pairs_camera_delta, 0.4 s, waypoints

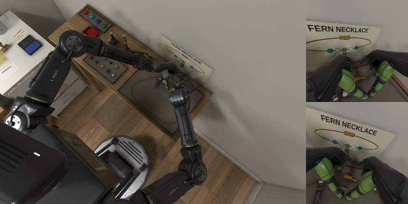R 138 -88 920, -21 1 98, 80 -58 18, 68, tips 17 -10 124, 15 102 124, 6 44 74, -10 40 66, -21 39 59. L 118 -112 925, 49 71 50, -72 66 -22, 70, tips 15 12 123, 15 -103 124, 7 -44 74, -10 -40 66, -22 -39 60. Base. Camera 1795, -1 -30 -95

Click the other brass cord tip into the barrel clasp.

R: position x=+0 y=-1 z=-3 rotation rx=+1.0 ry=-0.8 rz=+0.2 grip=-10 thumb thumb_x=-2 thumb_y=+6 thumb_z=+0 index index_x=+0 index_y=-12 index_z=+1 middle middle_x=+0 middle_y=+0 middle_z=-1 ring ring_x=+0 ring_y=+0 ring_z=+0 little little_x=+0 little_y=+0 little_z=-1 | L: position x=+0 y=-1 z=-2 rotation rx=+1.2 ry=-0.8 rz=+0.0 grip=-16 thumb thumb_x=+0 thumb_y=-14 thumb_z=+1 index index_x=+0 index_y=+10 index_z=+1 middle middle_x=+0 middle_y=+1 middle_z=+0 ring ring_x=+0 ring_y=+0 ring_z=+0 little little_x=+1 little_y=+0 little_z=-1 | base forward=+0 left=+0 turn_left=+0.0
